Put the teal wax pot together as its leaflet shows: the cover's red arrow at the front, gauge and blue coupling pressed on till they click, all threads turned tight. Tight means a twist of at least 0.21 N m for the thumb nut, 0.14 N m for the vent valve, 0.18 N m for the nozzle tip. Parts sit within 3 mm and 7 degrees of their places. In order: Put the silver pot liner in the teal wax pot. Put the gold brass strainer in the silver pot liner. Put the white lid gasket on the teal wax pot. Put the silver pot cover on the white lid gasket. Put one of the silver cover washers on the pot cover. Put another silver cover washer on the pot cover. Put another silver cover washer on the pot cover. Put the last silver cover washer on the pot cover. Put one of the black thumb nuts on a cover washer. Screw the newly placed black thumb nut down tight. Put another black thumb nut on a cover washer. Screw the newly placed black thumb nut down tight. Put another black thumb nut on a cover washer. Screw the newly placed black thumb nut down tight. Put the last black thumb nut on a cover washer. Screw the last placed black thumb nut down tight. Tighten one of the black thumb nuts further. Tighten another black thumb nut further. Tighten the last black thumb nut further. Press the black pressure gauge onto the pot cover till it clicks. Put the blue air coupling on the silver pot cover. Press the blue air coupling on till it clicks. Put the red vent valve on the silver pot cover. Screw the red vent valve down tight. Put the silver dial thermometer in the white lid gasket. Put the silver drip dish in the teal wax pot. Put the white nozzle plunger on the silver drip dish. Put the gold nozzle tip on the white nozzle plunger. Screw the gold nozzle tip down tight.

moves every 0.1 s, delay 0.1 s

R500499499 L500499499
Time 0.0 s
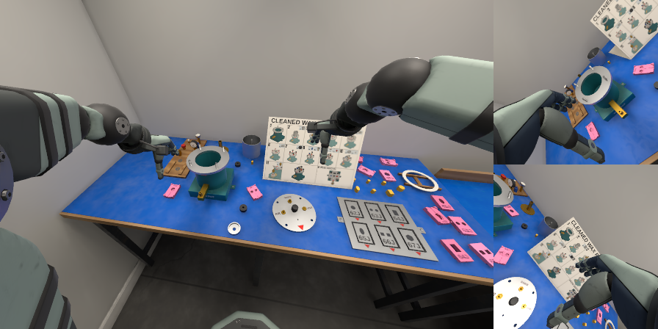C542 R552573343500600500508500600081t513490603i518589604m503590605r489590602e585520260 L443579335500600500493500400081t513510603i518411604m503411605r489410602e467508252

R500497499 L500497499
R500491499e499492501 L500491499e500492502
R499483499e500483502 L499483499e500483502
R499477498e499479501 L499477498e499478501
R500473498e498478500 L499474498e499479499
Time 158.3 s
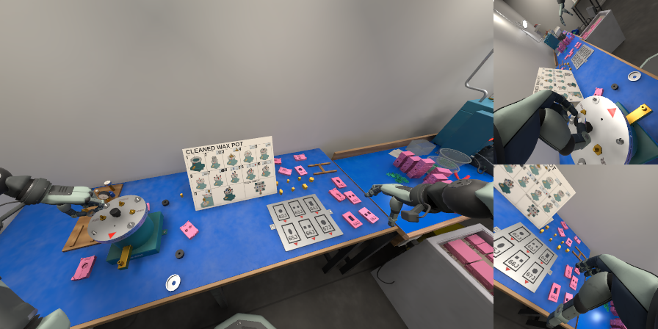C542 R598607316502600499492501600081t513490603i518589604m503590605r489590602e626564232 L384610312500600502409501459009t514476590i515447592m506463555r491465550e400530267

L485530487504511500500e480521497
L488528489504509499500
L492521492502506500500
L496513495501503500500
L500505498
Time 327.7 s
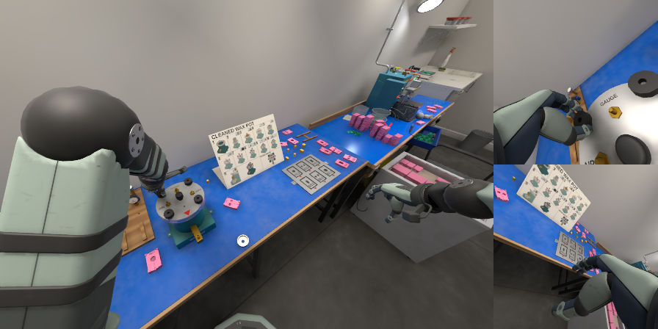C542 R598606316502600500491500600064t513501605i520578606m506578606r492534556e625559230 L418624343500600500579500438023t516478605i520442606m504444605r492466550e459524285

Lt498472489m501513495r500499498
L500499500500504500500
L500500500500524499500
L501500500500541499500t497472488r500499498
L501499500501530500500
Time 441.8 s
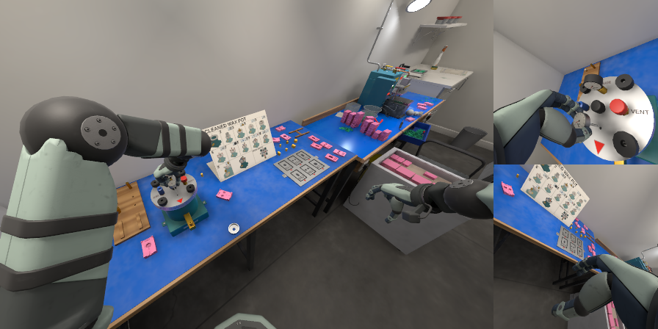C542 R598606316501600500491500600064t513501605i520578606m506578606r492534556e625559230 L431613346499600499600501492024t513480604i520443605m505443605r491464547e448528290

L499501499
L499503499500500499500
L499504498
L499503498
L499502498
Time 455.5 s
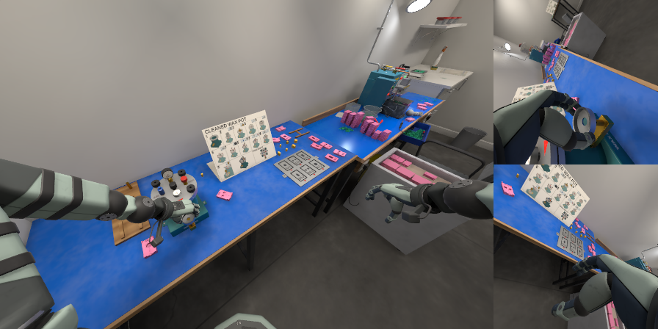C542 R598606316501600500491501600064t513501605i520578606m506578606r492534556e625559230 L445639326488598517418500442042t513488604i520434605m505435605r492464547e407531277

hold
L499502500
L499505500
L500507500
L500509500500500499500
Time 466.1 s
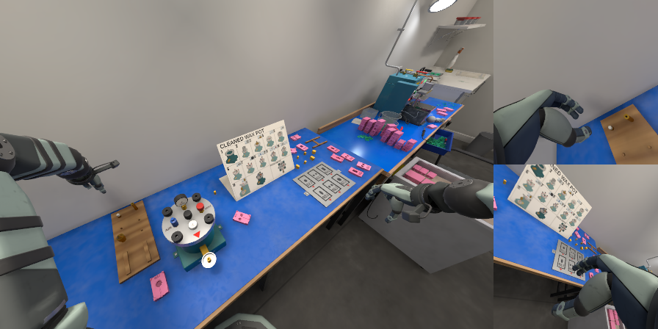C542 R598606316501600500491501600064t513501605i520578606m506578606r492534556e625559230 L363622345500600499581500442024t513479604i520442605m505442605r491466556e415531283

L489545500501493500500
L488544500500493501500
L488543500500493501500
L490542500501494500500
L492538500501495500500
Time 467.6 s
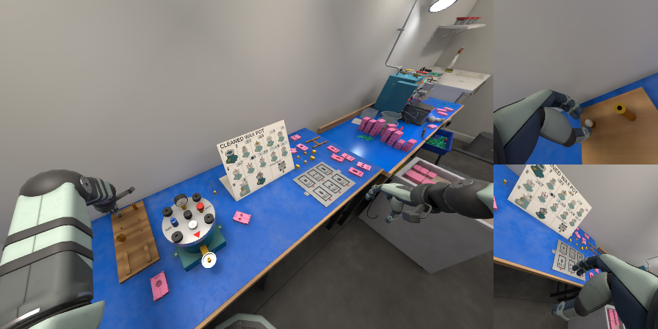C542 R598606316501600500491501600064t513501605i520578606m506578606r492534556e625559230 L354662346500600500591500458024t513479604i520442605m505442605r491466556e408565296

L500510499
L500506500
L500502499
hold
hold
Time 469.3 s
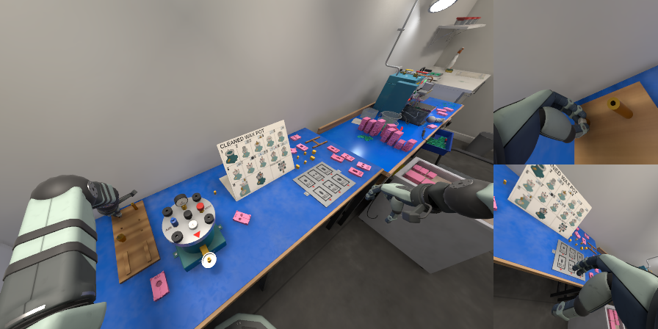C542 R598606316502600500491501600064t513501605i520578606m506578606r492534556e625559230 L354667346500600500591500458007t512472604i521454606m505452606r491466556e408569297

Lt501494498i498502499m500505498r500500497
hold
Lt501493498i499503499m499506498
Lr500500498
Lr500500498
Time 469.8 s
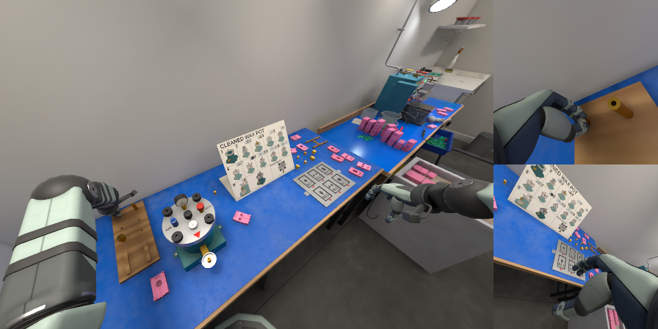C542 R598606316502600500491501600064t513501605i520578606m506578606r492534556e625559230 L354667346500600500591500458005t513471604i520454606m505453606r492466553e408569297

Lm500505498r500500498
hold
Lt500494499r500500498
hold
L501500499
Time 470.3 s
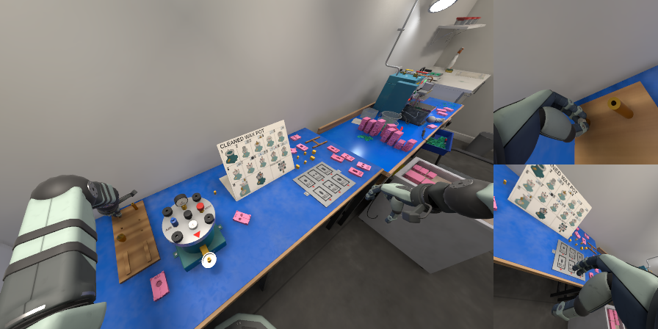C542 R598606316502600500491501600064t513501605i520578606m506578606r492534556e625559230 L354667346500600500591500458004t513471604i520455606m505453606r492466551e408569297

hold
Lt500494498r500499499
Lt500493497i499504498
Lt500491497i499505498m500506497r500499499
Lr500499499
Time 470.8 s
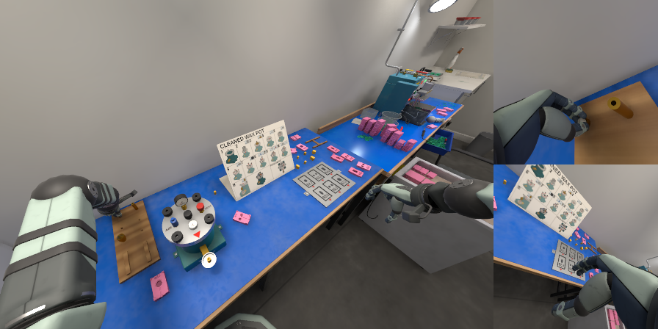C542 R598606316501600500491501600064t513501605i520578606m506578606r492534556e625559230 L354667346500600500591500458004t513471604i520455605m505453606r492465549e408569297

L500499499
L500496499r500499499
L501491499t500493498i499504499r500499499
L502485499t499494498i499503499m500505498
L505479498
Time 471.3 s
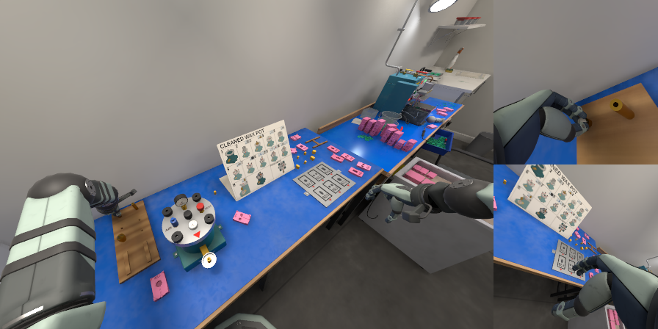C542 R598606316502600500491501600064t513501605i520578606m506578606r492534556e625559230 L354665346500600500591500458004t513471604i520455605m505453606r491464547e409567297

L514475497500499500500r500501501
L524473496499498500500t500493498
L534472495499497500500
L540471494500497500500
L542471494500497500500t500491498
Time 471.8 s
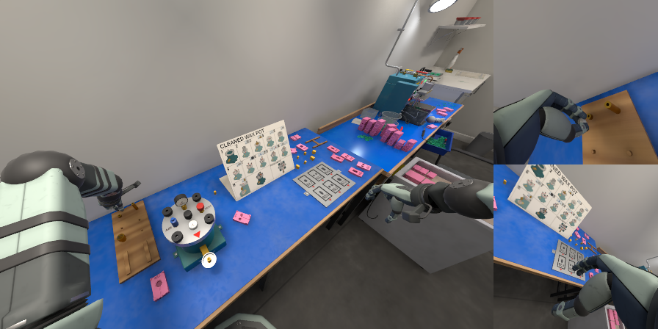C542 R598606316502600500491501600064t513501605i520578606m506578606r492534556e625559230 L366651344500600500592500462004t512471604i520456605m506453606r491465548e413552295

L542472494500497500500t501490497i499503499m499506497r500499499
L542472494500496500500
L541472494499496500500
L541473493499497500500i499504498
L541472493500497500500t500491497
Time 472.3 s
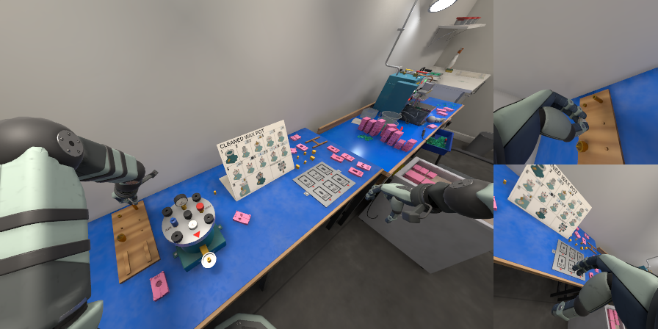C542 R598606316502600500491501600064t513501605i520578606m506578606r492534556e625559230 L389635341499600500595501468004t513470604i520455605m505453606r491464547e427535292

L540472493500496500500
L541472493500496500500
L541472494500497500500
L540472494499497499500
L540473493499496499500
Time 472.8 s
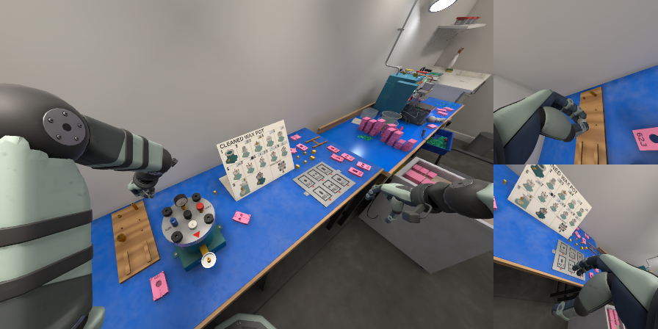C542 R598606316501600500491501600064t513501605i520578606m506578606r492534556e625559230 L412620338499600500597501474004t513471604i520455605m505453606r491464547e441523285

L541473493500496500500
L541473493500497500500
L541475493500497500500
L541480493500496499500
L539484494500496499500t500492498i499503500m500505498
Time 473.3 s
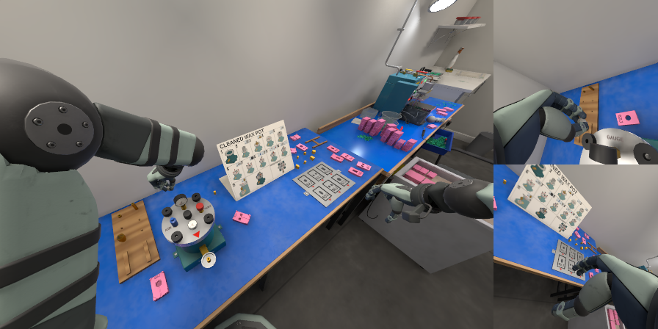C542 R598606316501600500491501600064t513501605i520578606m506578606r492534556e625559230 L436606335499600500598501481004t513471604i520455605m505453606r491464547e455516276

L529490495t500493498i500502500
L519496496499499500500t499494498
L508498498
L501499499500499499500r500501501
hold
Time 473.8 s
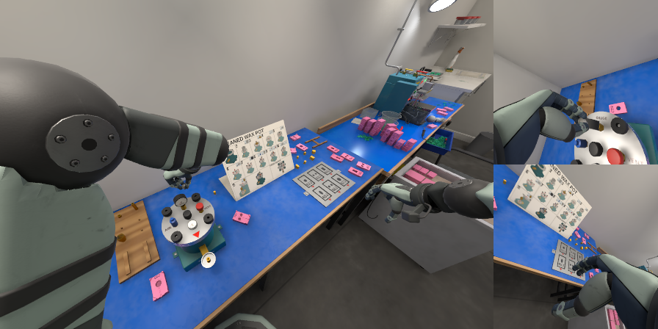C542 R598606316501600500491501600064t513501605i520578606m506578606r492534556e624558230 L448602334499600500599501485004t512471604i520455606m506453606r491464547e464516273

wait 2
L499500499
L498500499
L497500499
hold
L498500499
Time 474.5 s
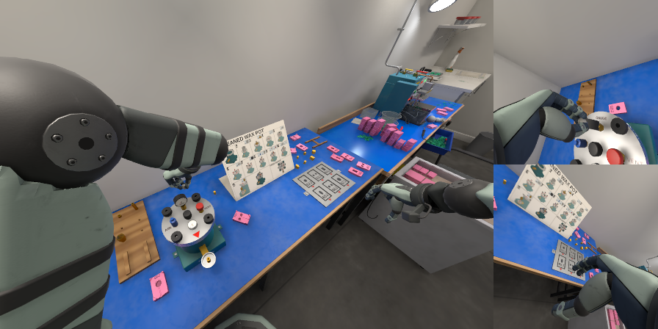C542 R598606316501600500491501600064t513501605i520578606m506578606r492534556e625558230 L447602334500600500599500485004t512471604i520455606m506453606r491465548e463516273

hold
Lt501493498
B497498500
B487494500
B473488501
B460483501
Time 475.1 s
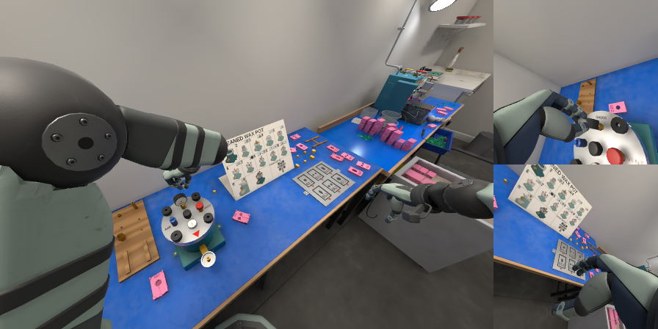C543 R598606315502600499491501600064t513501605i520578606m506578606r492534556e625558228 L448602333500600499599500485004t513471604i520455606m506453606r491465548e464516271

B452479501
B449477501
B451477501
B456480501
B466485501
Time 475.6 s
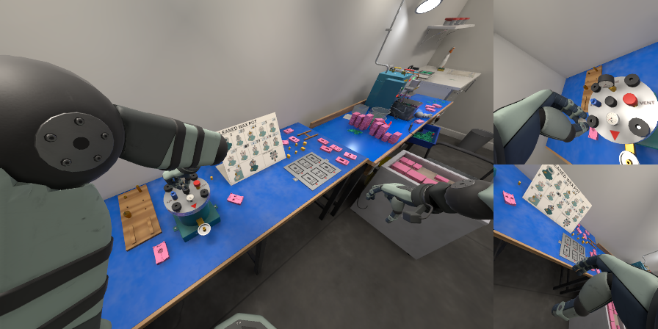C542 R598606317501600501491500600064t513501605i520578606m506578606r492534556e624559232 L447601334499600501599501485004t513471604i520455606m506453606r491465548e463516275

B479491500
B492496500
hold
hold
hold
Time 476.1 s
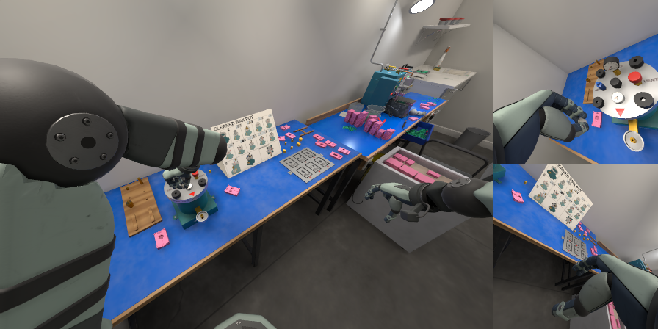C542 R598606317502600500491500600064t513501605i520578606m506578606r492534556e624558231 L447602334500600500599500485004t513471604i520455606m506453606r491465548e463516275

hold
hold
hold
hold
hold
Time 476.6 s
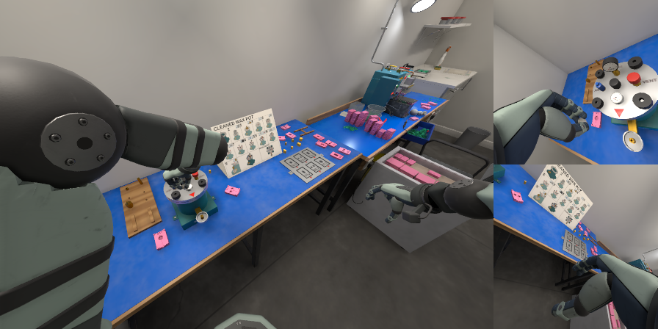C542 R598606316501600500491500600064t513501605i520578606m506578606r492534556e625559231 L447602334499600500599501485004t513471604i520455606m506453606r491465548e463516273

hold
L500506498500498500500
L502514498500495500500
L505525499500491500500
L506534500500487500500
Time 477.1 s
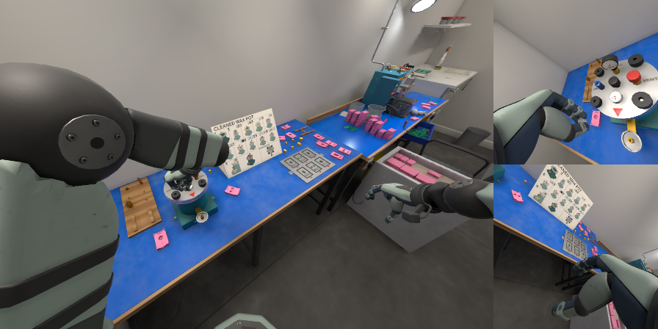C542 R598606316501600500491500600064t513501605i520578606m506578606r492534556e625559230 L448605334499600500599501489004t513471604i520455606m506453606r491465548e464518276

L507540501500485500500
L507542500500485500500
L507541499500486501500
L506540499500487501500
L504537499501490500500
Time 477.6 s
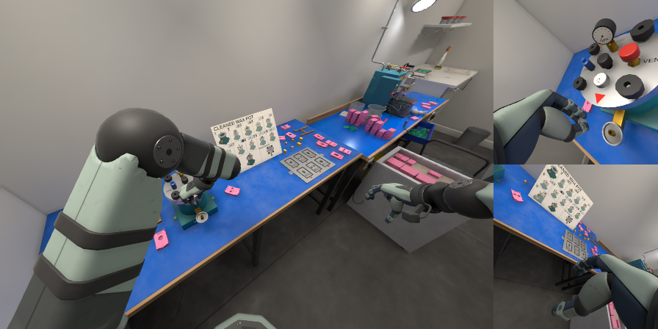C542 R598606316501600500491501600064t513501605i520578606m506578606r492534556e625558230 L452627334498600499599502516004t513471604i520455606m506453606r491465548e468533290

L502532499501494499500t500491498
L500522499t500492498r500499499
L499513498500499500500t500493498
L499505498
hold
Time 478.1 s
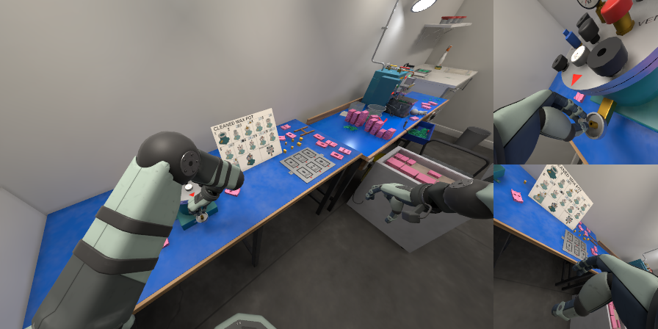C542 R598606316501600500491501600064t513501605i520578606m506578606r492534556e625558230 L454642334498600500597502526004t513471604i521455606m506453606r491464547e469544297

hold
hold
L498501500
L498503500500500501500
L498504499500500502500
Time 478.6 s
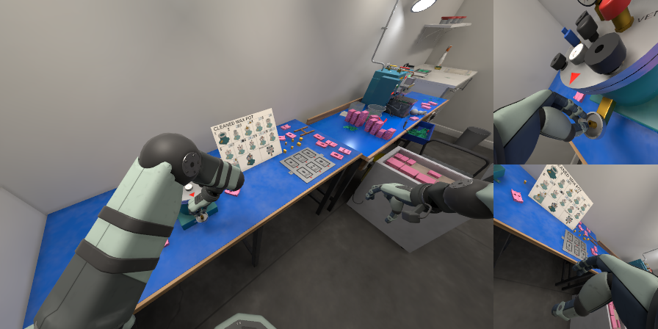C542 R598606316501600500491501600064t513501605i520578606m506578606r492534556e625558230 L454643334498600500597502526004t513471604i521455606m506453606r491464547e469545298

L498503499500500502500
L499502500
hold
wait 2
L499500498
L499500498500500501500
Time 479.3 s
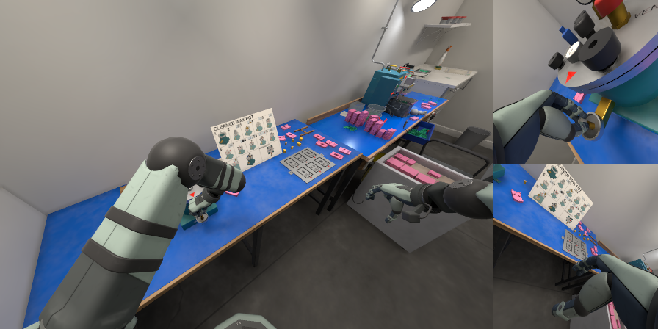C542 R598606316501600500491501600064t513501605i520578606m506578606r492534556e625558230 L453644335496600499596504526004t513471604i521455606m506453606r491464547e470547298

L499501498
L499503499
L499503499
L499502499
hold
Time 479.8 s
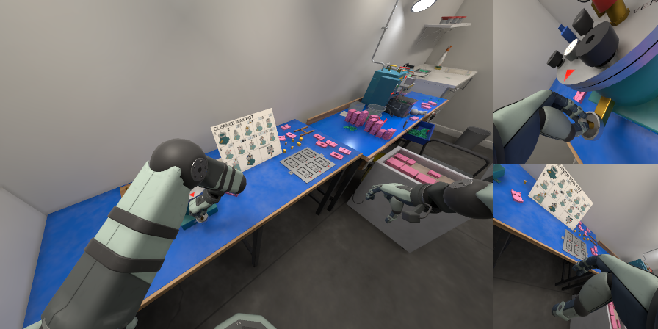C542 R598606316501600500491501600064t513501605i520578606m506578606r492534556e625558230 L453645334495600499596505526004t513471604i521455606m506453606r491464547e471548298

hold
L499500499
hold
hold
L499501499
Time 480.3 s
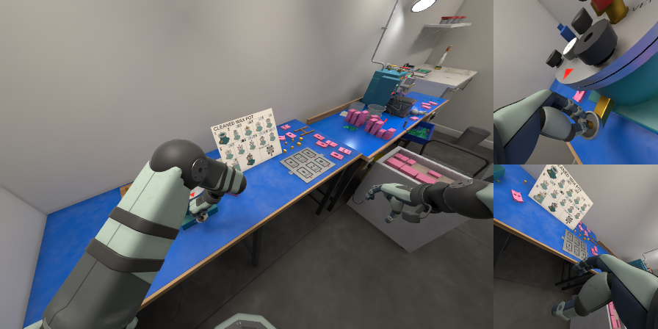C542 R598606316501600500491501600064t513501605i520578606m506578606r492534556e625558230 L453645335495600499596505526004t513471604i521455606m506453606r491464547e471548298

L499503498
L499504499
L499503499
hold
hold
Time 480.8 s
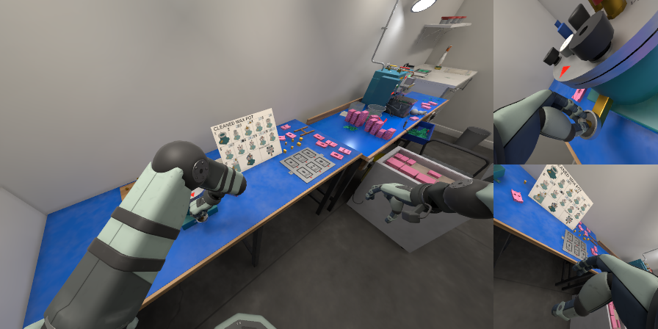C542 R598606316501600500491501600064t513501605i520578606m506578606r492534556e625558230 L454647334495600499596505526004t513471604i521455606m506453606r491464547e471549299

Lt500496499i500501500m500502499
Lt500501500i500501500m500501500
Li500499500m500499500
Lt500501500
Lt500501500i500498500m500499500
Lt500501500i500498500m500498500
Lt500505500i500494500m500494500
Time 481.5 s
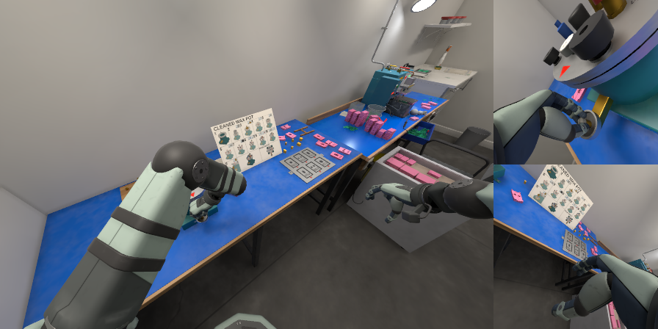C542 R598606316501600500491501600064t513501605i520578606m506578606r492534556e625558230 L454647334495600499596505526007t513473605i521454606m506452606r491464547e471549299

Lt500506500i499492499m500492499r500501504
Lt500504500m500494500r500502505
Lt500501500m500498500r500502506
Lt500498500r500501504
Lr500501503
